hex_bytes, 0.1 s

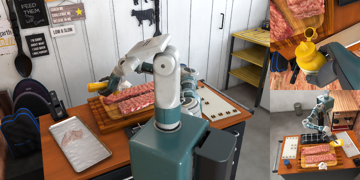R -234 601 1154, -88 29 39, 9 89 -45, 44, tips 16 15 124, 21 75 125, 4 75 125, -12 73 122, -27 70 109. Base. Camera 826, -4 48 88, 100 8 0

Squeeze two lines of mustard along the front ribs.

8278277D185D8068D5B0C800800800800800800800800800800800800800800800800800800
